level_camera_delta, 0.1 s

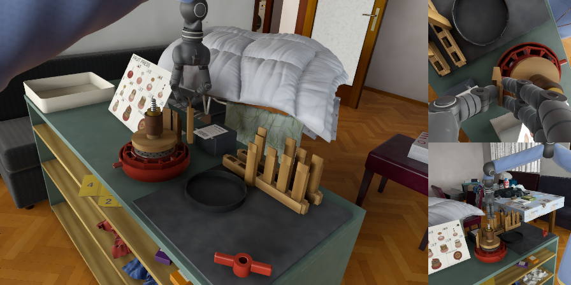R -58 352 944, -3 100 -1, -98 -3 -18, 2, tips 0 -13 176, 15 11 177, -15 12 177. Base. Camera 600, 3 47 88, 100 -6 0

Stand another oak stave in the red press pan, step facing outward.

R474512508500509501498t500527485i500477489m500480490 B500500500
